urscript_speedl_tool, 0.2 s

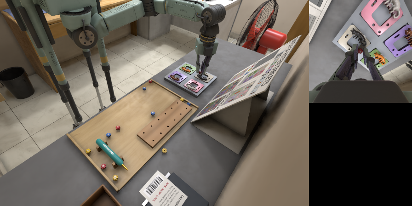R 241 472 686, 4 100 1, -100 4 -5, 14. Base. Camera 520, 2 72 69, 100 -3 0

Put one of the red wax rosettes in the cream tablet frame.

speedl(in_tool([0.001, 0.001, 0.020, 0.00, 0.00, 0.00]), a=5)
rq_move(233)
set_base([0.000, 0.000, 0.00])
